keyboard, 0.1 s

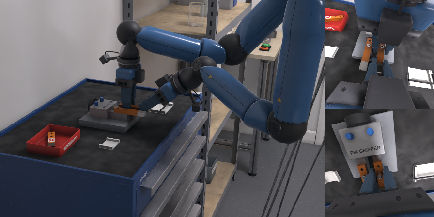R -84 580 1552, 0 100 -1, 32 0 95, 23. L -33 575 1535, -75 62 25, 31 0 95, 17. Base. Camera 639, 1 35 93, 100 -4 0

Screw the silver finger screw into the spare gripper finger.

R> r2 L> x17
